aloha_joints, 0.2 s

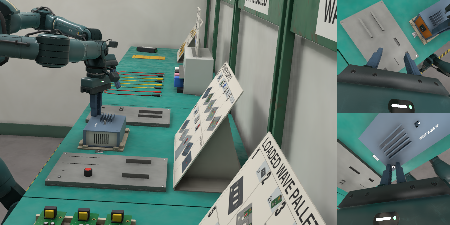R joints 88 2 -97 82 -92 83 106, 429 70 70, 0 0 -100, -43 -90 0, 13. L joints 85 80 -94 120 -90 48 -8, 448 272 114, 40 -41 -82, -71 -70 0, 60. Torso joints 335. Base. Camera 674 -1444 508, 0 96 -27, 100 2 5
[1.483, 1.403, -1.633, 2.086, -1.579, 0.840, -0.138, 0.54, 1.530, 0.038, -1.685, 1.438, -1.598, 1.450, 1.848, 0.12, 0.335, 0.000, 0.000, 0.000]

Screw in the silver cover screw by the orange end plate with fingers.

[1.483, 1.403, -1.633, 2.086, -1.579, 0.840, -0.138, 0.54, 1.532, 0.038, -1.687, 1.438, -1.595, 1.448, 1.347, 0.12, 0.335, 0.000, 0.000, 0.000]
